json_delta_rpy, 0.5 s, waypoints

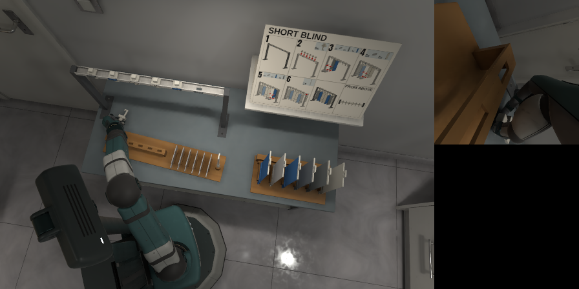R -18 662 16, 41 41 -81, -72 69 -2, 6, tips 15 32 124, 15 62 126, 6 44 73. Base. Camera 240 66 1316, 10 25 -96, 95 -32 1

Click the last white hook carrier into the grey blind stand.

{"arm": {"position": {"x": 0.0, "y": 0.0, "z": 30.0}, "rotation": {"roll": -0.7, "pitch": 0.7, "yaw": 0.5}, "grip": 0.00, "thumb": {"thumb_x": 0.0, "thumb_y": 6.4, "thumb_z": -1.8}, "index": {"index_x": 0.9, "index_y": -6.5, "index_z": -2.7}, "middle": {"middle_x": 0.1, "middle_y": 0.2, "middle_z": -5.7}}}
